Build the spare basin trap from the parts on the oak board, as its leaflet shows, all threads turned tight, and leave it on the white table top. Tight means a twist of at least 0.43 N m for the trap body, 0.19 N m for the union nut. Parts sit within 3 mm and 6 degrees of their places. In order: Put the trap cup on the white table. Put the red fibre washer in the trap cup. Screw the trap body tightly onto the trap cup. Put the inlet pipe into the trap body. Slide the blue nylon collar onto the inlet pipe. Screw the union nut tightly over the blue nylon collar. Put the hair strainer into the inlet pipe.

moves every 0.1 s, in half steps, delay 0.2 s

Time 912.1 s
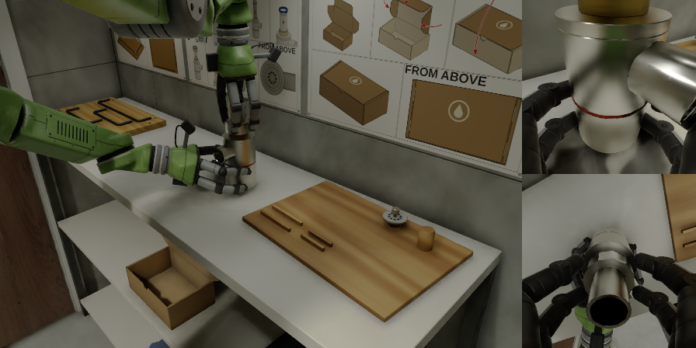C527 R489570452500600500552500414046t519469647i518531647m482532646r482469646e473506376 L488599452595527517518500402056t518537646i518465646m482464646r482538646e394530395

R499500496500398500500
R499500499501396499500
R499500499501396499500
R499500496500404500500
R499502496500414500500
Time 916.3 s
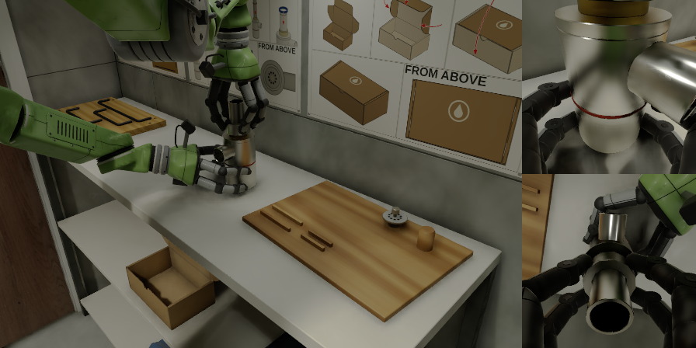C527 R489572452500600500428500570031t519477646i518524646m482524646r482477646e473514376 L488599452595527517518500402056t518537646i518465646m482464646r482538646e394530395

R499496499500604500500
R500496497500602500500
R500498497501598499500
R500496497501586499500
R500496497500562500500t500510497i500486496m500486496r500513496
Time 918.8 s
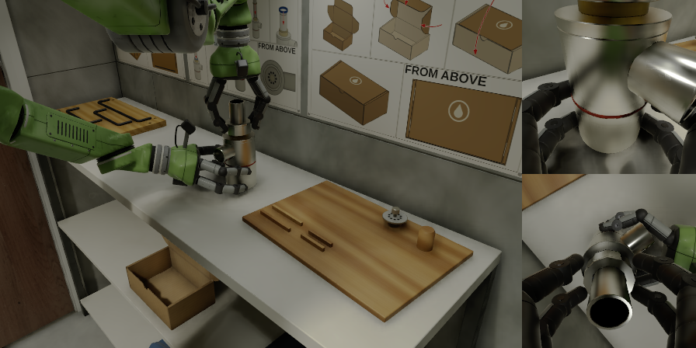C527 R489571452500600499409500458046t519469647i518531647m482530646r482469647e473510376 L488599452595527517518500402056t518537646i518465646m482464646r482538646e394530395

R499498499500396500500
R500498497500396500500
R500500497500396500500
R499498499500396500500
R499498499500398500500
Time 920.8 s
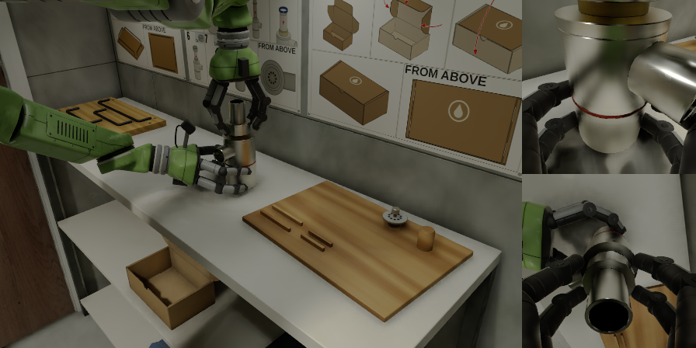C527 R489572452500600500591500542045t519469647i518531647m482530646r482469647e473502376 L488599452595527517518500402056t518537646i518465646m482464646r482538646e394530395

R500498497500500500500t500506500i500495500m500495500r500505500
R499498499t500501500i500495500m500495500r500505500
R499500499500504500500i500495500m500500499r500505500
R500500497500530500500t500506499i500495499m500495499r500505499
R500500497500560500500t500513496i500487496m500486496r500514496
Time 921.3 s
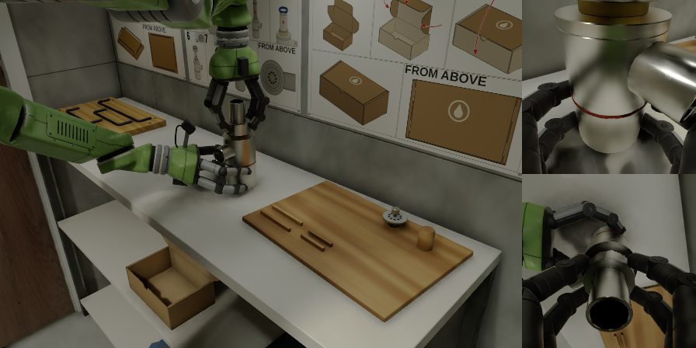C527 R489571452500600500591500540036t519473647i518525647m482526647r482475647e473502376 L488599452595527517518500402056t518537646i518465646m482464646r482538646e394530395

R500498497500584500500t500516495i500482494m500480494r500518494
R500498497500598500500i500481493m500480493r500519493
R499498499503602500500t499516494i500479492m500478492r500521492
R499498499503602500500t499518493i500477491m500476491r500523491
R500498497500604500500i500476491m500475491r500524491
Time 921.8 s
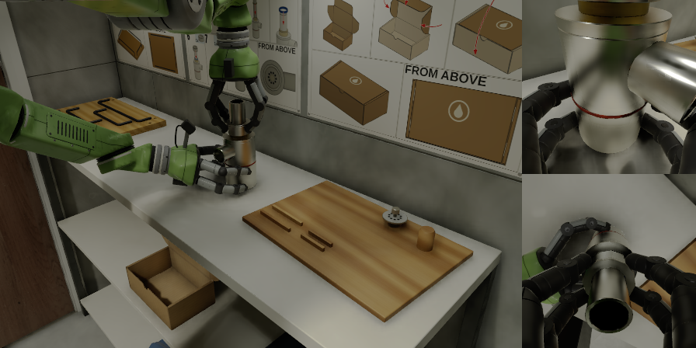C527 R489572452500600500593500464031t520477647i518524646m482525646r482477646e473505376 L488599452595527517518500402056t518537646i518465646m482464646r482538646e394530395

R500498497500604500500
R499498499500604500500
R499498499500604500500
R500498497500602500500
R500498497500604500500
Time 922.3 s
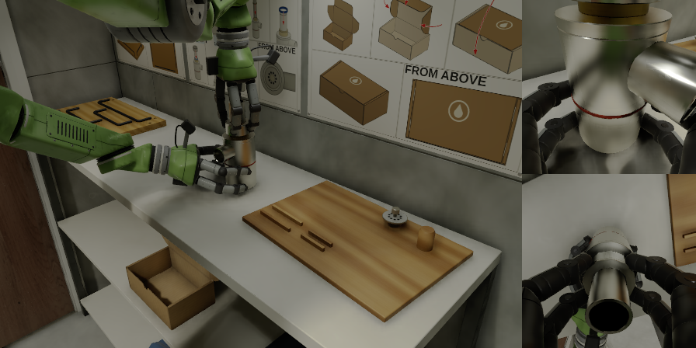C527 R489572452500600500521500402031t519477646i518523646m482524646r482477646e473508376 L488599452595527517518500402056t518537646i518465646m482464646r482538646e394530395

R500498497500604500500
R500498497500604500500
R499498499500604500500
R499498499500604500500
R500496497500602500500
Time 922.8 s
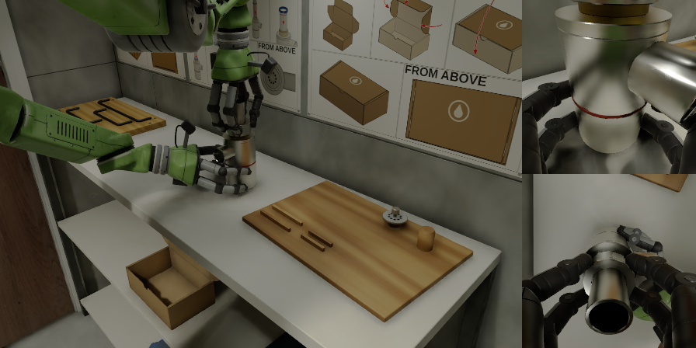C527 R489572452500600500429500429031t519477646i518523646m482524646r482477646e473511376 L488599452595527517517500402056t518537646i518465646m482464646r482538646e394530395

R500498497500602500500
R499498499500604500500 Lt500468490i500546480r500453483
R499496499500604500500
R500496497500604500500
R500498497500604500500
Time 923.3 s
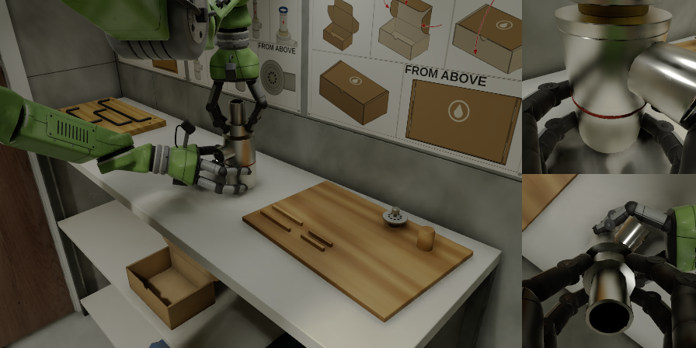C527 R489572452500600500402500520031t519477646i518523646m482524646r482477646e473513376 L488599452595527517518500402056t518537646i518465646m482464646r482538646e394530395

R499498499500604500500
R499496499500604500500
R500496497500604500500
R500498497501602501500
R500498497501602501500
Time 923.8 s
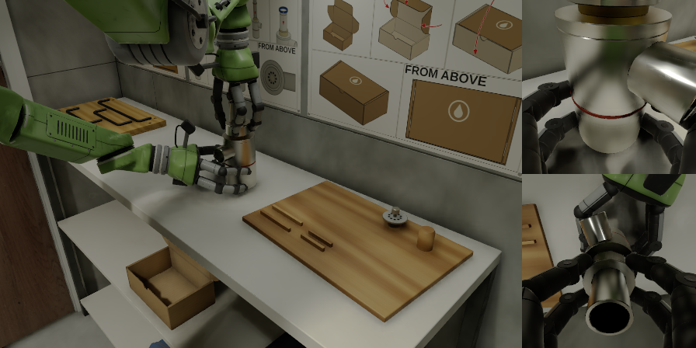C527 R489572452500600500463500593031t519477646i518523646m482524646r482477646e473514376 L488599452595527517518500402056t518537646i518465646m482464646r482538646e394530395

R500496497500602500500
R499496499500592500500
R499496499500574500500t499513496i501482494m501481494r501518494
R499496499500544500500t500504499i500494499m500493499r500506499
Rt500499500i500501500m500501500r500499500
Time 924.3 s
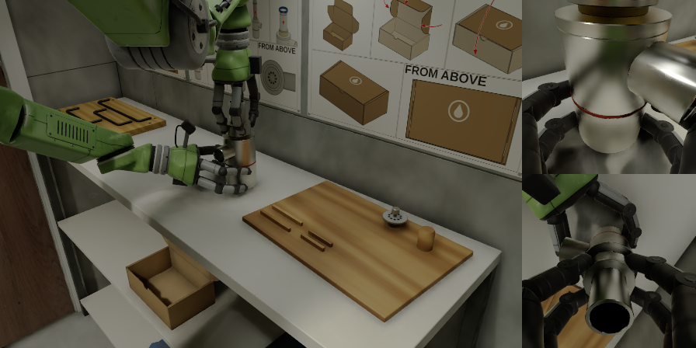C527 R489572452500600500548500588031t519477646i518524646m482524646r482477646e473515376 L488599452595527517518500402056t518537646i518465646m482464646r482538646e394530395

R500494497t500499500i500501500m500501500r500499500
R500494497500494500500t500499500i500502500m500502500r500499500
R500494497500468500500t500498500i500502500m500502500r500499500
R500496497500438500500t499495499i500505499m500505499r500495499
R500498497500416500500t499494500i500505500m500504500r500494500
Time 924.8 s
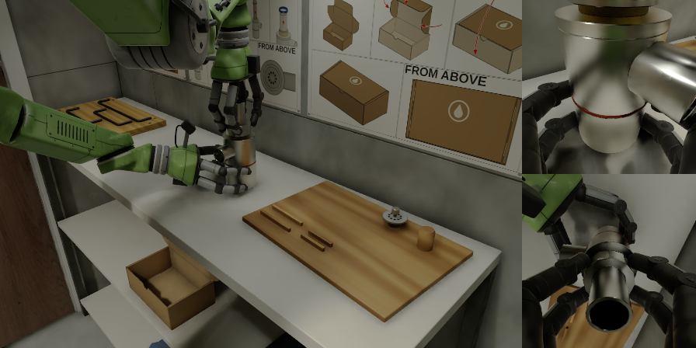C527 R489571452500600500544500590037t520474647i518527647m482527647r482474647e473515376 L488599452595527517518500402056t518537646i518465646m482464646r482538646e394530395

R499500499500402500500t499496500i500503500
R499498499500396500500r500498500
R500498497500396500500
R500500497500396500500
R499500496500396500500e501486501
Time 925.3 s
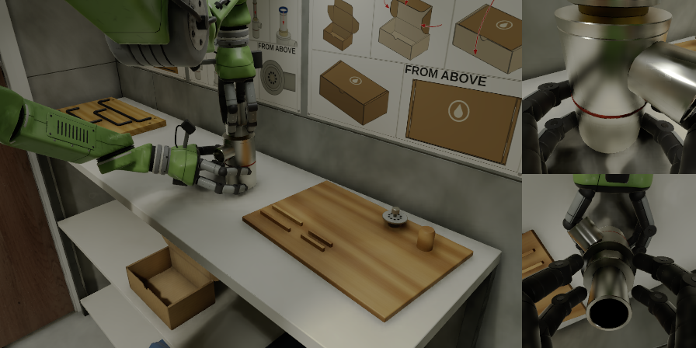C527 R489571452500600501457500590046t519469647i518531647m482531647r482469647e473514376 L488599452595527517518500402056t518537646i518465646m482464646r482538646e394530395

R499498499500396500500
R500498497500396500500
R500498497500396500500
R500498497501396499500
R499500499501396499500
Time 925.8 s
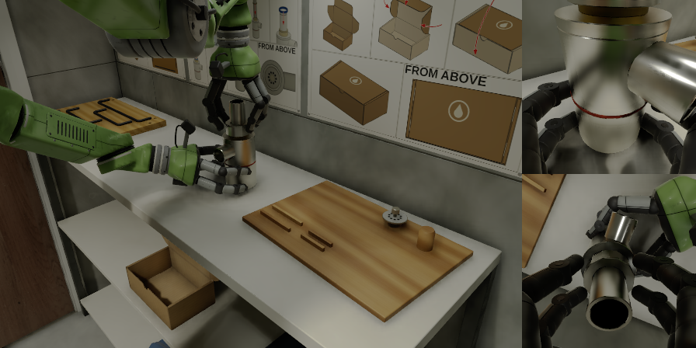C527 R489571452500600500401500512046t519469647i518531647m482531647r482469647e473511376 L488599452595527517518500402056t518537646i518465646m482464646r482538646e394530395

R499498499499396499500
R499498499499396499500
R500500497500396500500
R500502497500396500500
R500502497500398500500
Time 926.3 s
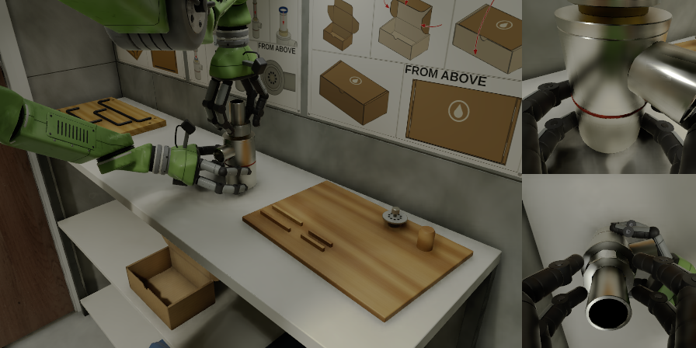C527 R489571452500600500436500423046t519469647i518531647m482531647r482469647e473509376 L488599452595527517518500402056t518537646i518465646m482464646r482538646e394530395

R499500499500410500500
R499500499501426499500
R500500497501456499500
hold
hold
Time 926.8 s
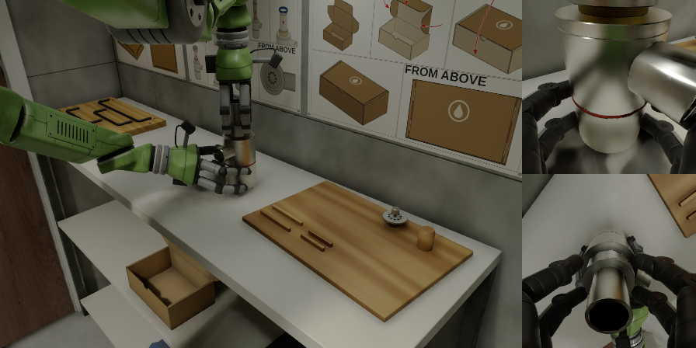C527 R489572452501600500505500400046t519469647i518531647m482531647r482469647e472508376 L488599452595527517518500402056t518537646i518465646m482464646r482538646e394530395

hold
R499498499t500505500i500495500m500495500r500505500
R499500499500502500500
R499500499500502503500t500505500i500495500m500495500r500505500
R499498499500500503500t500505500i500495500m500495500r500505500
Rt500505500i500495500m500495500r500505500
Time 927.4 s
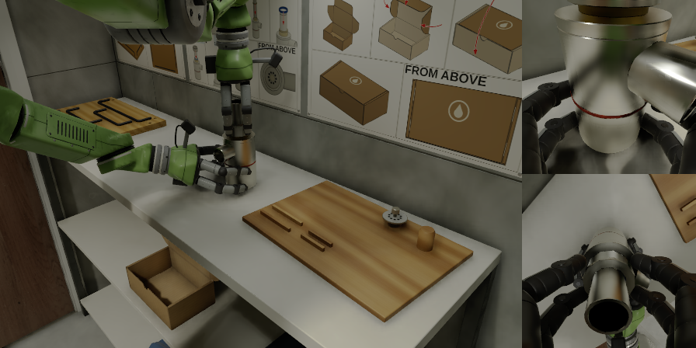C527 R489572452500600500504500400038t519473647i518527647m482527647r482473647e473508376 L488599452595527517518500402056t518537646i518465646m482464646r482538646e394530395

R499498499500504500500t499500500i500500499m500499500r500505500
R499500499500526500500t500505498i500493498m500494498r500506498
R500500497500554500500t500511496i500484495m500484495r500514495
R500500497500576500500t500517494i500477492m500477491r500520492
R500500497500584500500t500514496i500480494m500480494r500517494
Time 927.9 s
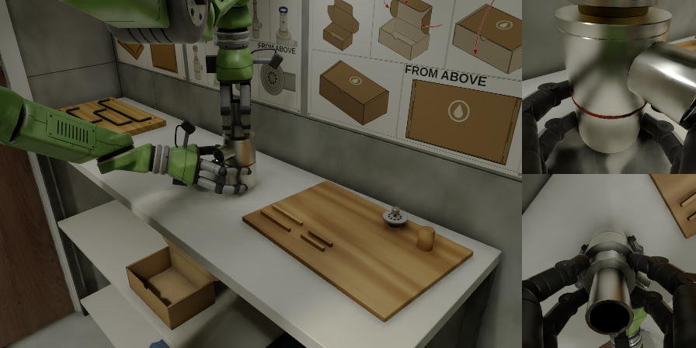C527 R488572452499600500491500400035t518475647i518526646m482526647r482476647e473508376 L488599452595527517518500402056t518537646i518465646m482464646r482538646e394530395

R499500499500578500500t500515495i500479493m500479493r500520493
R499500499499570501500t500517494i500477491m500477491r500522492
R500500497499554501500i500475491m500476491r500523491
R500500497500542500500t499515495i500479493m500479493r500519493
R500500497500538500500t499512497i500483495m500483495r500515495
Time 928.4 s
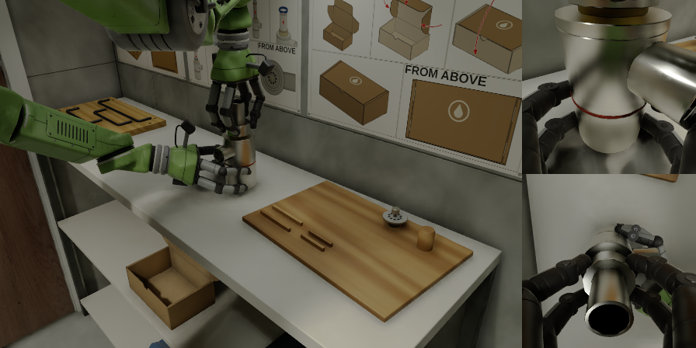C527 R489572452499600500428499431032t519476646i518524646m482524646r482477646e473510376 L488599452595527517518500402056t518537646i518465646m482464646r482538646e394530395

R497500497500536500500
R499500499500536500500t500514496i500480494m500480494r500518494
R500500497499536501500t500513496i500482494m500482494r500517495
R500500497499536501500t500515495i500479493m500479493r500519494
R499500499500536500500t500513496i500482494m500482494r500517495
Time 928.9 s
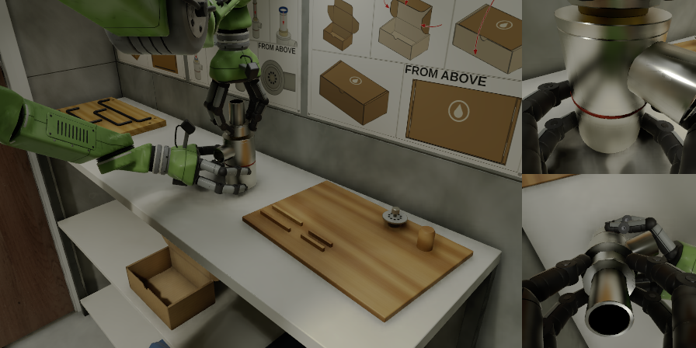C527 R489572452499600500408500461032t519476646i518524646m482524646r482477646e473511376 L488599452595527517518500402056t518537646i518465646m482464646r482538646e394530395

R497500497500536500500
R499500496500536500500t499515495i500479493m500479493r500519493
R500500497500536500500t499517494i500477492m500477492r500522492
R499500499500536500500t499512496i500483495m500483495r500516495
R499500499500536500500t500514495i500481493m500481493r500518494
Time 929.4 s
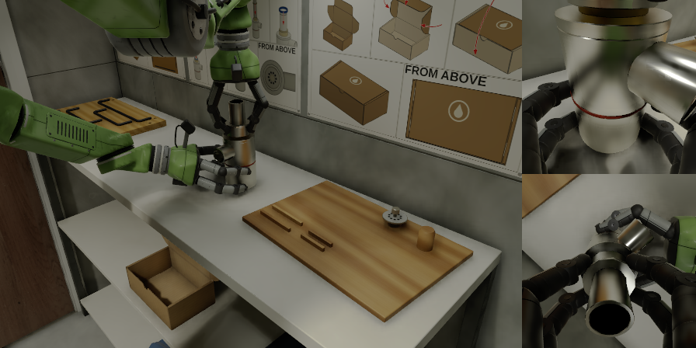C527 R489572452500600500400500494032t519476646i518524646m482524646r482477646e473512376 L488599452595527517517500402056t518537646i518465646m482464646r482538646e394530395

R499500499500536500500t500516494i500478492m500478492r500520493
R500500497499536501500t500518494i500476491m500476491r500523492
R500500497500536503500
R499500499501528501500
R499500499500518500500
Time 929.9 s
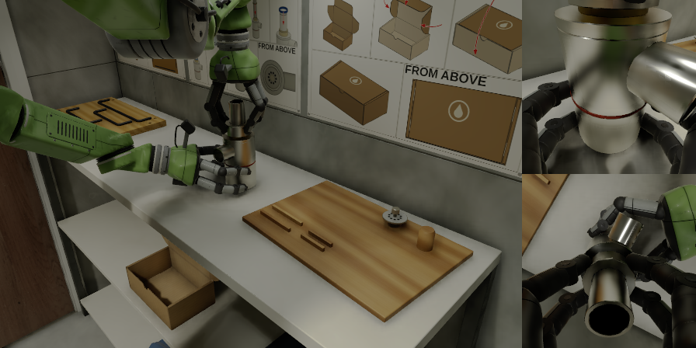C527 R489572452499600500404499528032t519476646i518524646m482524646r482477646e473512376 L488599452595527516517500401056t518537646i518465646m482464646r482538646e394530395

R499500499500514500500
R499500499500512500500
R499500499500512500500
R499500499500514500500
R499498499500498500500 L499498499500500500500
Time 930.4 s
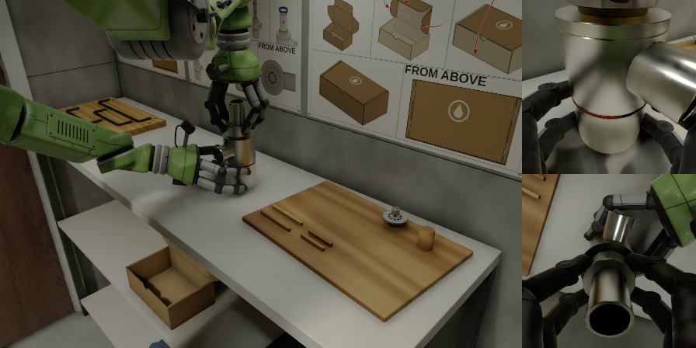C527 R489572452499600500409500542032t519476646i518524646m482524646r482477646e473512376 L488599452595527516517500401056t518537646i518465646m482464646r482538646e394530395

hold
hold
hold
hold
R500496497500512500500
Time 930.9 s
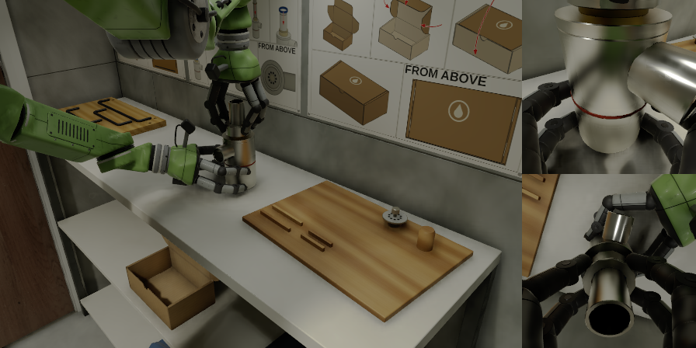C527 R489572452500600500409500542032t519476646i518524646m482524646r482477646e473512376 L488599452595527516516500401056t518537646i518465646m482464646r482538646e394530395

R500496497500522500500
R500496497500526500500
R499496499500526500500
hold
R501496499501508501500
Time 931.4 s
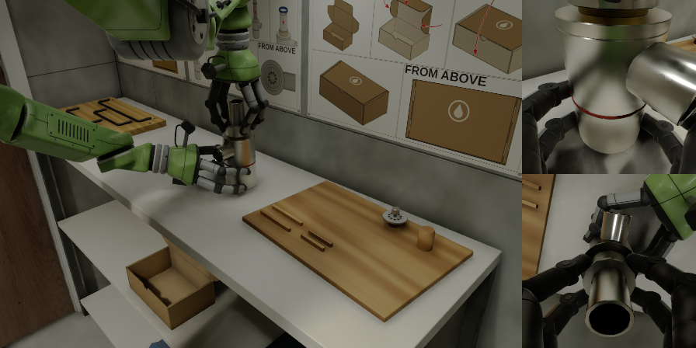C527 R489572452500600499416500554031t519476646i518523646m482524646r482478646e473513376 L488599452595527515515500401056t518537646i518465646m482464646r482538646e394530396

hold
R500496497
Rt499513496i500482494m500482494r500516495
Rt500504499i500494499m500494499r500506499
R499494499500508500500t500499500i500501500m500501500r500499500
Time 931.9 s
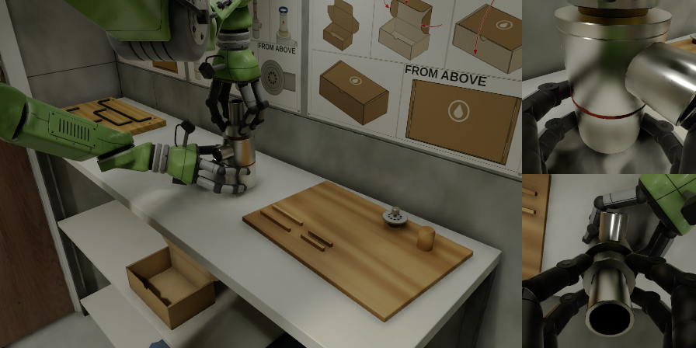C527 R489572452499600500418499557031t519476646i518523646m482524646r482478646e473513376 L488599452595527514514500401056t518537646i518465646m482464646r482538646e394530396

R499494499500506500500t500499500i500501500m500501500r500499500
R500494497t500501499i500499499m500499499r500501499
R500490497t500500499i500499499m500500499r500501499
R500482497t500497500i500502500m500503500r500498500
R500460497t499494500i500504500m500506500r500494500
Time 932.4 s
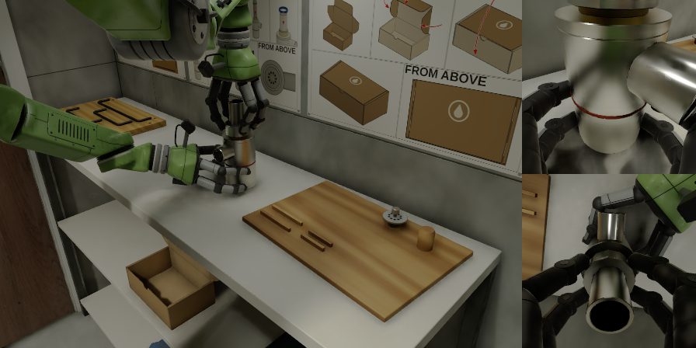C527 R489571452499600500419499559036t519474646i518527647m482526646r482475646e473512376 L488599452595527516516500401056t518537646i518465646m482464646r482538646e394530396

R500440497500500500500t499494501i500505500r500493500
R500430497501494499500t499497500i500504500m500503500r500495500
R506430491501484496500i500499500r500500501
R528448471503458489500t500506499i500491499m500492499r500509499
R555472453505430480500t500502500i500498500m500498500r500502500
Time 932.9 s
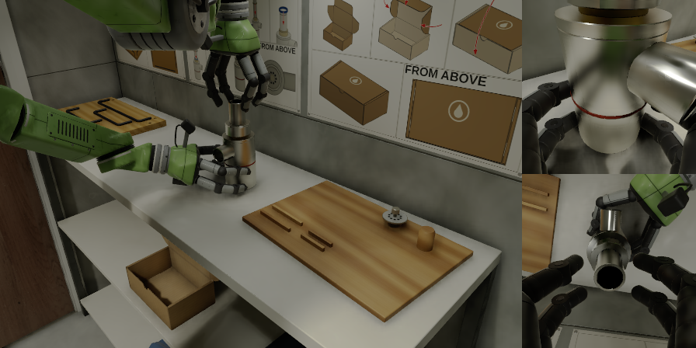C527 R489556451501600501416500554047t518469646i518531647m482531646r482469647e473509376 L488599452595527516517500401056t518537646i518465646m482464646r482538646e394530395

R568498441502418475500t500506499i500492498m500492499r500509498
R573516437500416472500t500513497i500483495m500483496r500517495
R573528437495416470500t500501500i500499500m500499500r500501500 L500498497
R570534440492418468500t500506499i500492498m500492498r500507498
R569536441491418466500t500494502i500509503m500508503r500491503
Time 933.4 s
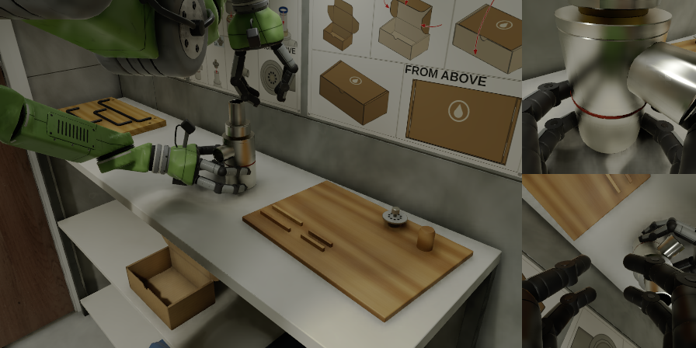C527 R508556437519598511403520484021t518480644i518516644m482517644r482484644e473516359 L488599452595527516517500401056t518537646i518465646m482464646r482538646e394530395

R569538441487420465500t500500501i500504502m500503502r500496502
R569540441484422462500
R567542443482422461500i500499501m500499501r500501501
R564544443478424459500t500502500i500496499m500496499r500504499
R566546444477426458500t500509497i500486495m500485495r500515495
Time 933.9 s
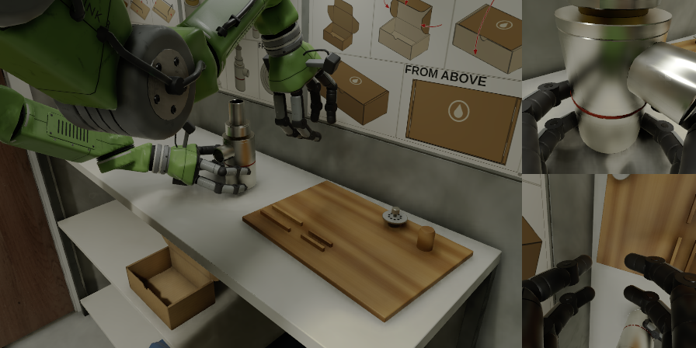C527 R527566422538590521452539421030t518477646i518523647m482523647r482477647e470524340 L488599452595527516517500401056t518537646i518465646m482464646r482538646e394530395

R566548444474428455500t500501500i500497499m500496499r500503499
R563550444471432455500t500507498i500490497m500490497r500510497
R560548447470436457500t500496502i500507503m500508503r500493503
R553546454471444458500m500507502
R536536466478460468500
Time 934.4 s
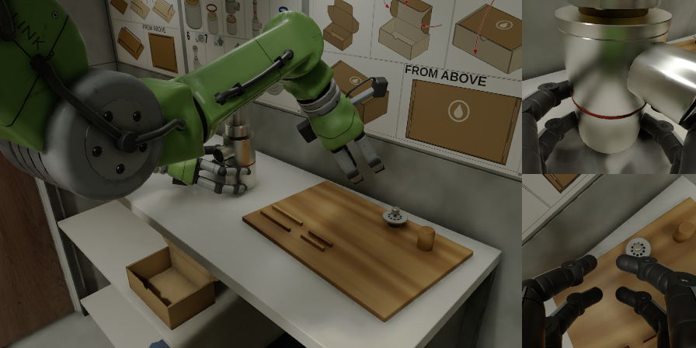C527 R546579407554578530526518405014t518483645i518513644m482513644r482487644e465529327 L488599452595527516517500401056t518537646i518465646m482464646r482538646e394530396

R519526477487476479500
R507514490494488489500
hold
hold
R501502501
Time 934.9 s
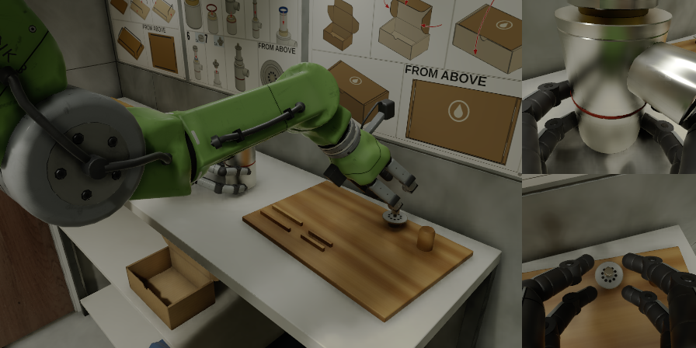C527 R552585403561572534548501412026t518479647i518521647m482521646r482480647e463530324 L488599452595527516517500401056t518537646i518465646m482464646r482538646e394530396

R507508504
R514516508499500499500
R520522511
R523526511
R521526510499500501500
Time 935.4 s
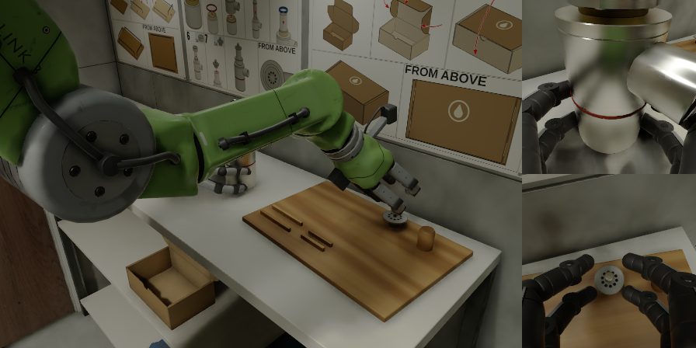C527 R555588405561572533548500412026t518479647i518521647m482521646r482479647e466531327 L488599452595527516517500401056t518537646i518465646m482464646r482538646e394530396

R514518508
R507510504t500503500i500497500m500498500r500503500
R504502501t500505500i500495500m500496500r500505500
Rt500505500i500495500r500505500
Rt500505500i500495500m500496500r500506500
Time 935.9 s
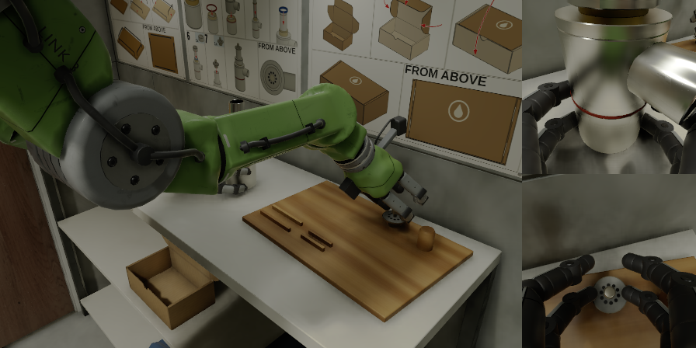C527 R559593407561572533548500412022t518481647i518519647m482519646r482481647e469531331 L488599452595527516517500401056t518537646i518465646m482464646r482538646e394530395

Rt500505500i500495500m500496500r500506500
Rt500505500i500495500m500496500r500506500
Rt500505500i500495500m500496500r500506500
Rt500505500i500495500m500498500r500501500
Rt500505500i500495500m500501500
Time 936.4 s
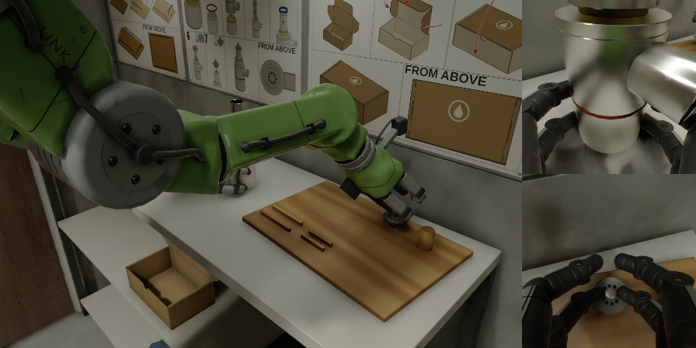C527 R559593407561572533548500412007t518489647i518512647m482515647r482488647e469531331 L488599452595527516517500401056t518537646i518465646m482464646r482538646e394530395

Rt500505500i500494500m500500499
Rt500501499i500498499m500497499r500505498
Rt500503498i500494497m500491497r500510496
Rt500507495i500488493m500485494r500516493
Rt500510495i500485492m500482493r500518492
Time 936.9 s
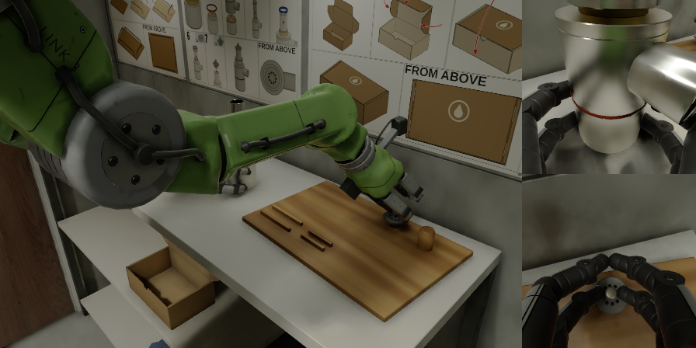C527 R559593407561572533548500412000t518493646i518507646m482515646r482489647e469531331 L488599452595527516517500401056t518537646i518465646m482464646r482538646e394530395

Rt500502499i500496498m500493498r500508497
R499494499t500501500i500498499m500495498r500506498
R497488500500498500500t500500499i500499499
R493478502500496500500t500501499m500494498
R482462510499494501500
R462446527499486501500
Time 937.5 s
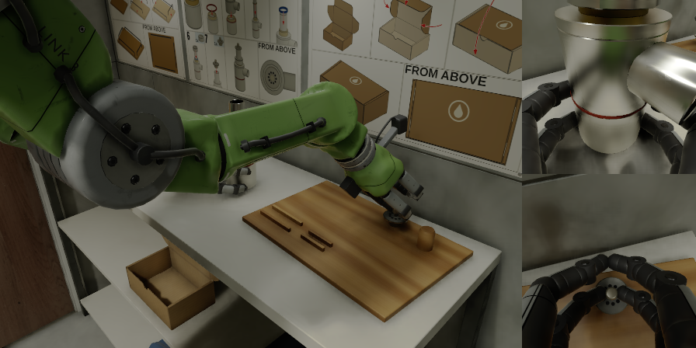C527 R558591407560573533549500413000t518493645i518507646m482515646r482490647e469530330 L488599452595527516517500401056t518537646i518465646m482464646r482538646e394530395

R445438542497480503500
R436436549497480503500t500502500i500497499
R431438553499478504500
R427442555499476504500
R426444556499478501500
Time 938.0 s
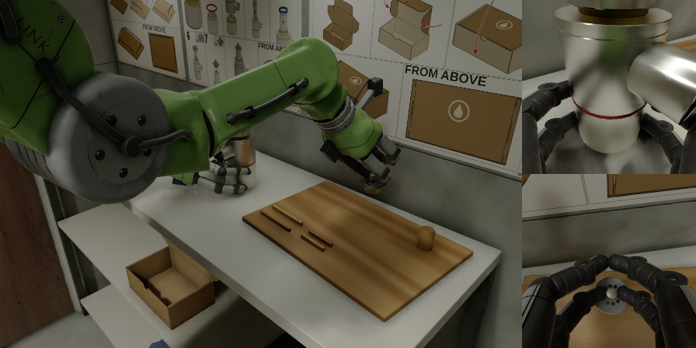C527 R545576417553574540561499421000t518493646i518507645m482515647r482490647e466528329 L488599452595527516517500401056t518537646i518465646m482464646r482538646e394530396

R426446556499478501500
R426446556500476503500
R426448556501476501500
R424450558501476501500
R423450559501478501500
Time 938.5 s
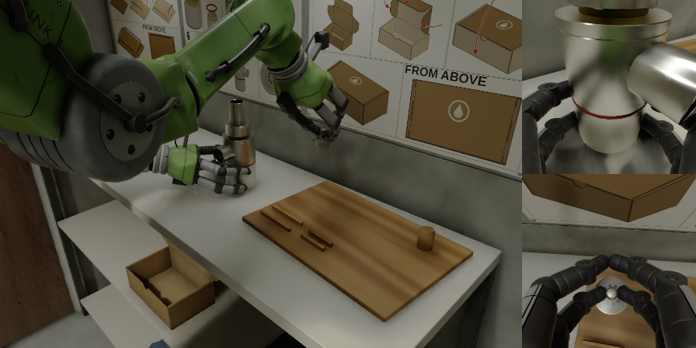C527 R525562433543575550577499436000t518493646i518507645m482515647r482490647e466525333 L488599452595527516517500401056t518537646i518465646m482464646r482538646e394530395

R423454559503478500500
R423456559504476499500
R423462556503478500500
R426468556503480500500
R438482546504482499500
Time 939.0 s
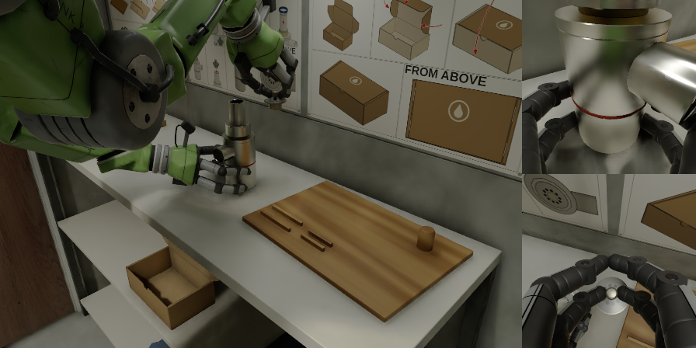C527 R504549450532574559588499453000t518493646i518507645m482515647r482490647e466522341 L488599452595527516517500401056t518537646i518465646m482464646r482538646e394530395

R459498527504486499500
R479506513
R492502503
R499500499 Lm499547480r499453482
hold
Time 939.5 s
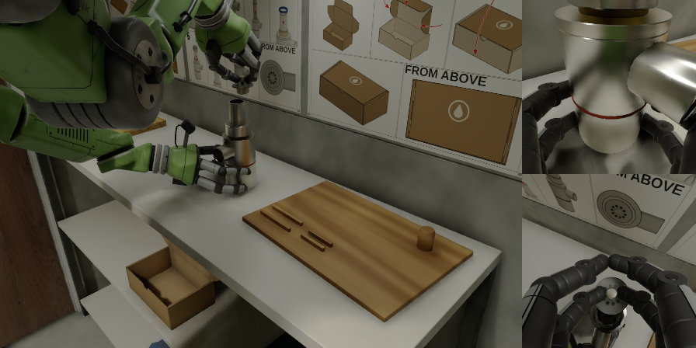C527 R492547459525573564593499464000t518493646i518507645m482515647r482490647e465521345 L488599452595527516517500401056t518537646i518465646m482464646r482538646e394530395

hold
R500498497500498500500
R497498494
R496500490497500500500
R494500489e498492493
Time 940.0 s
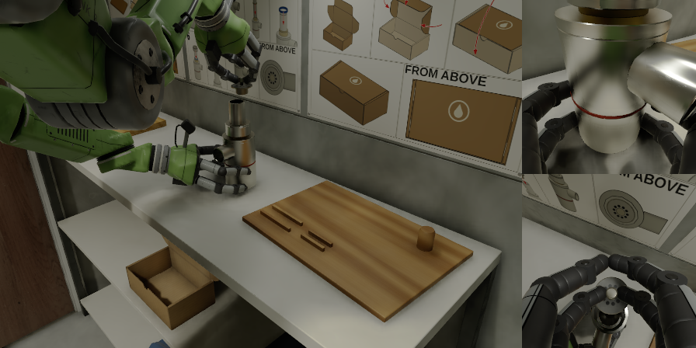C527 R491547459525573564594499465000t518493646i518507645m482515647r482490647e465521345 L488599452595527516517500401056t518537646i518465646m482464646r482538646e394530395

R494500489
R494500489
R494502489
R494502489
R496502490
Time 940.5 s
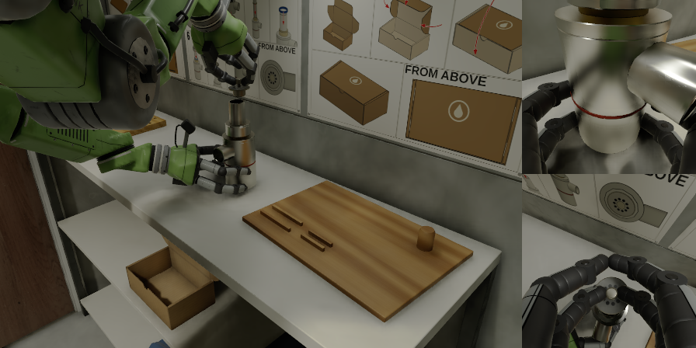C527 R490548456525573563593499464000t518493646i518507645m482515647r482490647e464521342 L488599452595527516517500401056t518537646i518465646m482464646r482538646e394530395

R496502490
R494502492
R497502494
R500504497
R500504497
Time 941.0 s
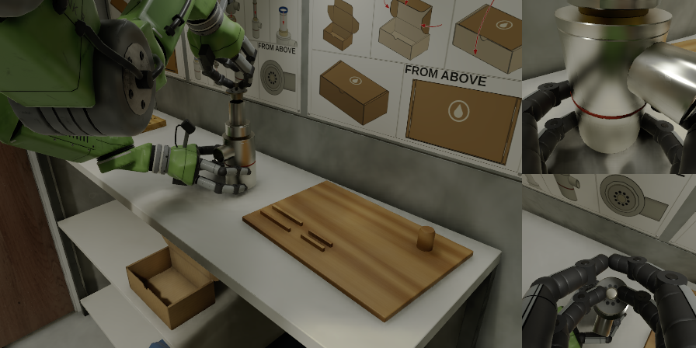C527 R489548454525573563593499464000t518493646i518507645m482515647r482490647e464521340 L488599452595527516517500401056t518537646i518465646m482464646r482538646e394530395

R499504499
R499504499
R499504499
R499506499
R500508497
